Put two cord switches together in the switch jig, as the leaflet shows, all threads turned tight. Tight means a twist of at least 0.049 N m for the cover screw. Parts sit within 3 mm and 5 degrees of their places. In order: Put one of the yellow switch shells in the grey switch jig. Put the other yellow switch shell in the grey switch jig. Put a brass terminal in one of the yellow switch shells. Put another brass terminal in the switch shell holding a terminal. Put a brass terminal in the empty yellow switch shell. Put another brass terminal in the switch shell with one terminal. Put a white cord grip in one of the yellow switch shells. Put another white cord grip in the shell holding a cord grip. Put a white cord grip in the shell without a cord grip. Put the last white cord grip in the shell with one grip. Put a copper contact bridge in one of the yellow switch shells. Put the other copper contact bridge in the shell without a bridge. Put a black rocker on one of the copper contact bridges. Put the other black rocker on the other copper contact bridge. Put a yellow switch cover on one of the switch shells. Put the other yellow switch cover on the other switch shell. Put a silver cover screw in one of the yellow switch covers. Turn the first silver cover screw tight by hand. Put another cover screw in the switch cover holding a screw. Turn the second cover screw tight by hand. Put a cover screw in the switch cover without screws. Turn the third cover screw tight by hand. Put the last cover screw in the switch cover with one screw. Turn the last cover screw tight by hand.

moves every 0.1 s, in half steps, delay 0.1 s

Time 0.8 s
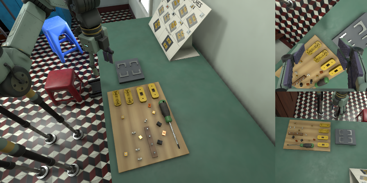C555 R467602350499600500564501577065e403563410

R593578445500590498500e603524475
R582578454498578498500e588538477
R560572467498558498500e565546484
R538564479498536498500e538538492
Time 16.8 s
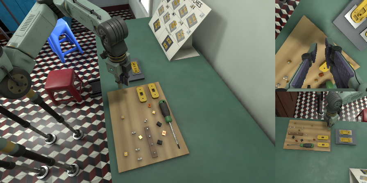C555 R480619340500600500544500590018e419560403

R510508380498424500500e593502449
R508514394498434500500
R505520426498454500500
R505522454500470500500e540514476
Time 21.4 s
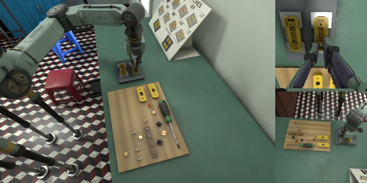C555 R494624380500600500597500525011e411579412

hold
hold
R500502500
R500506500
R500508500498500500500
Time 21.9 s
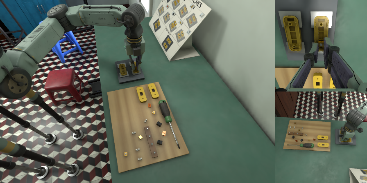C555 R494625380500600500597500525011e411580412

R500508500
R500508500
R500508500
hold
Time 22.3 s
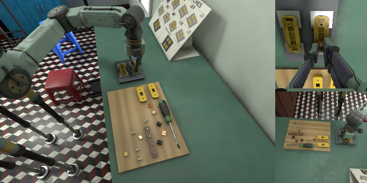C555 R494627380500600499597500525011e410581412

hold
hold
R500500500500500500510
R500500500500500500506
hold
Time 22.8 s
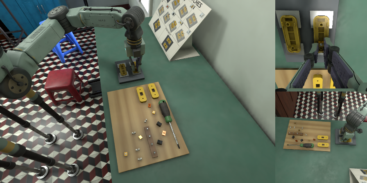C555 R494627380500600499597500525015e410581412

hold
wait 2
R500490500
R500478498
R499470482500494500500
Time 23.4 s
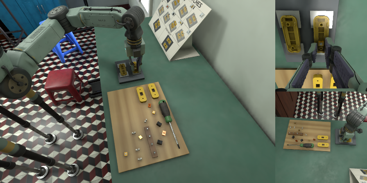C555 R494626380500600499597500525017e411580412

R496470459500484500500e511476494
R496478422500470502500e526474488
R494484392500458500500e539472482
R493492372500452500500e550474475
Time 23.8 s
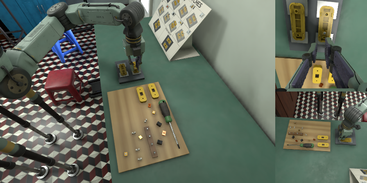C555 R493620369500600499592500539017e415575409

R492496367500448500500e557474470
R490498363500446502500e564470463
R492500365498446502500e567468456
R492500363498446500500e571466448
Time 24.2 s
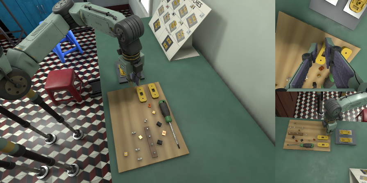C555 R492619342500600500572500569017e428569402

R493500361498446500500e574468440
R491500361500446500500e575464431
R490500365500446500500e575468422
R492500363498446500500e572470414
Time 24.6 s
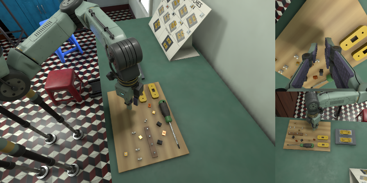C555 R490620314500600501542499591017e444562388

R492502365498446500500e572490412
R493508374498450500500e572512412
R493514386498454500500
R496522417498466500500
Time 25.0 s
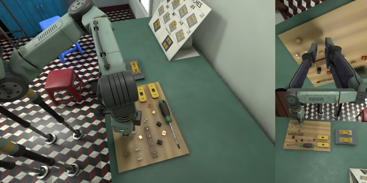C555 R488620287500600501507499600017e458561369

R498526445498478500500
R500520476498490500500
R499512494
R500504500
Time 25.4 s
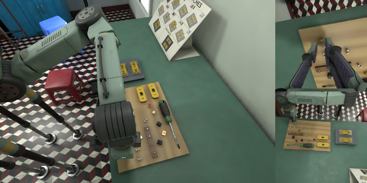C555 R488625277500600500493500600017e462562363

hold
hold
R500510500
R500522500
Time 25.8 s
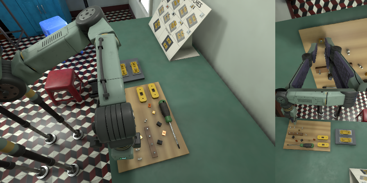C555 R488625277500600500493500600017e462563364

R500524500
R502518500
R502512500
R500508500
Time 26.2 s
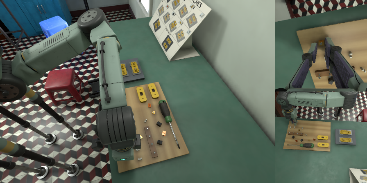C555 R488629277500600500493500600017e462565364

R500504500
hold
R500500500500500500492
R500500500e498492498
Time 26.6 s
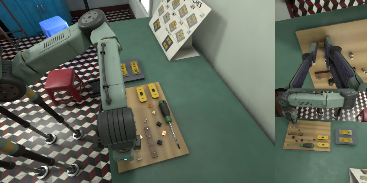C555 R488630277500600500493500600017e462565364

hold
hold
R500500500500500500496
hold
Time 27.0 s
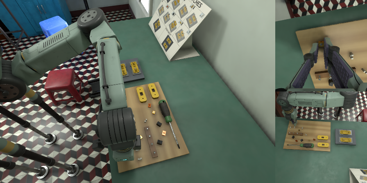C555 R488630277500600500493500600011e462564364

hold
R500488500
R500476502500502500500
R500462512500504500500
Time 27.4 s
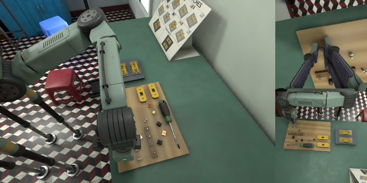C555 R488628277500600500494500600011e462564364

R500456526500510500500
R503456561500522500500
R504464594500534500500e454498574
R506478620500542502500e442508590
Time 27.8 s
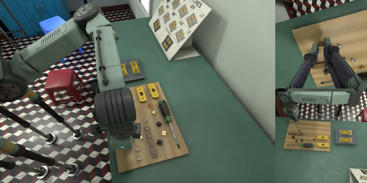C555 R488619288501600500508500600011e456562373

R505488630502546502500e435518593
R506496634502548500500e430526590
R504500632502548500500e431532579
R506500632502548500500e428534574
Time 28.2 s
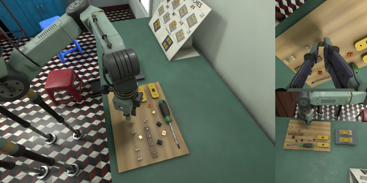C555 R489618315500600499540500592011e442567392

R506500634502550500500e425532568
R506500632502550500500e427528558
R505502630502548500500e422508549
R506502630502548500500e421494541
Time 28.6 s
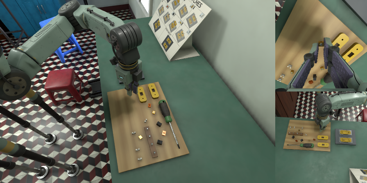C555 R490618342500600499568500573011e426572404

R506500634502548500500e428498534
R506502634500548500500e439516529
R505504630500548500500e446518524
R506510622502546500500e449496517
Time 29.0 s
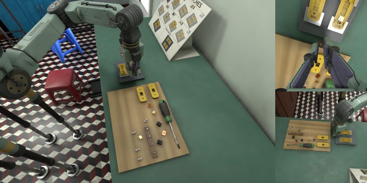C555 R491618369500600499589501546011e413574410

R506516610502542498500e458492512
R504524580502530498500e474504508
R502530551500518498500e485518508
R501524520502508500500
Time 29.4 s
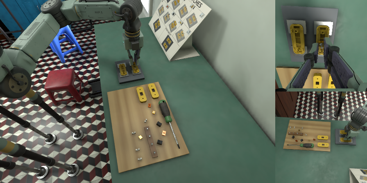C555 R492623387500600499597500526011e406575412

R501512506
R500504498
hold
hold
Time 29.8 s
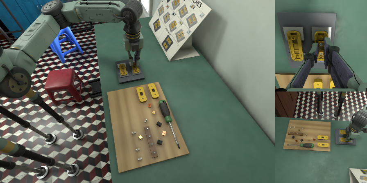C555 R492624387500600500597500525011e406576412

hold
R500504500
R500508500500500498500
R500510500
R500508500
R500508500
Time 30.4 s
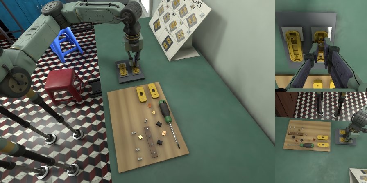C555 R492626387501600500597499525011e406577413

R500508500
hold
hold
hold
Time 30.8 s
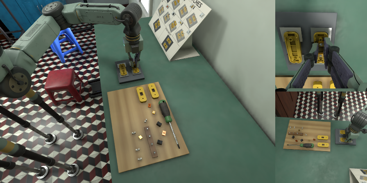C555 R492627388501600501597499525011e406577413

R500498500
hold
R500498500500500498500
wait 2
R500502500
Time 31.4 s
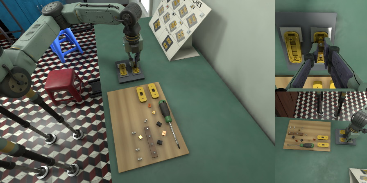C555 R492627388502600501597498525011e405577413

hold
hold
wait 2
R500498500
R500496500500500498500
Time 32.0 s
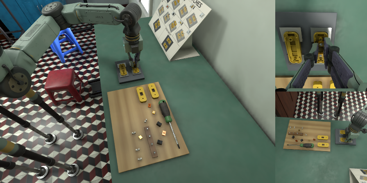C555 R492627387502600501597498525011e405578413

hold
R498502500
hold
R500504500
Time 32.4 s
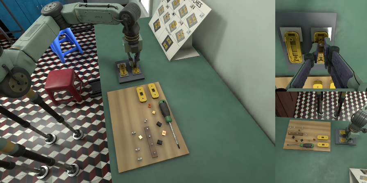C555 R492627387502600501597497525011e405578413

hold
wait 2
R500500500498500500510
R500500500498500500506
R500500500500500500500
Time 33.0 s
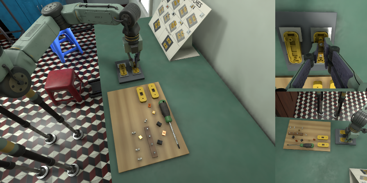C555 R492627387503600500597497525017e405578413

hold
hold
hold
R500490500
R500476498500502500500
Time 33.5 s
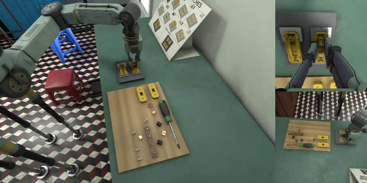C555 R492627387503600501597497525017e405578413

R504466484500514500500
R509464465500530500500e522480491
R518472434500556502500e541484486
R528478407500580502500e558492480
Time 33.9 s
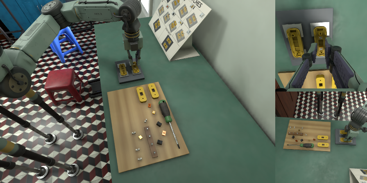C555 R493620383503600500599497511017e409574411

R534488386500600502500e575500473
R537494376502608502500e586504465
R538498370500614500500e594508456
R540500371500614500500e595508448
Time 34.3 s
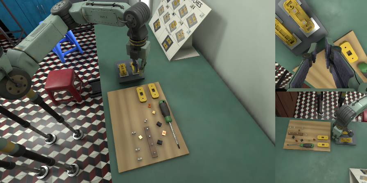C555 R500618359501600500583499444017e426575404

R538502368500616500500e596510440
R538502368502614500500e589486431
R534508384500604500500e573480434
R529512399500590498500e562488439
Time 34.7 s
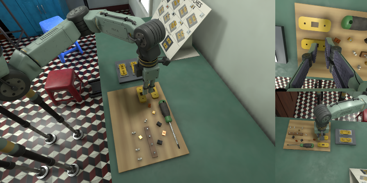C555 R508618333500600500517500401017e444573391

R524518425498568498500e545508456
R515524452500542498500e529514472
R507524479500520500500e514516488
R501520494e502510500
